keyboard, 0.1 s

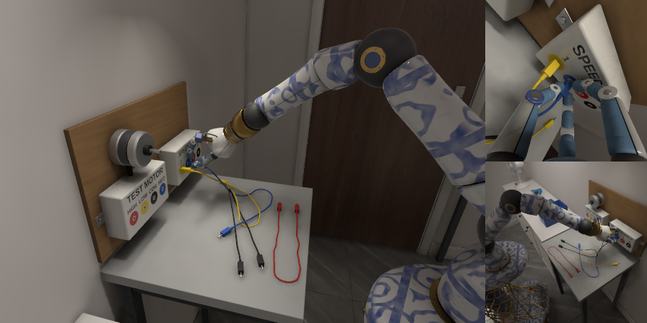R -132 380 792, -70 66 27, 1 -37 93, 15, tips 0 -12 151, 18 10 147, -11 10 152. Camera 505, 1 43 90, 100 -2 0

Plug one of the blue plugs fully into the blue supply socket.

> d1 f1 j2 thumb 0 -2 0 index 1 1 0 middle -2 0 0
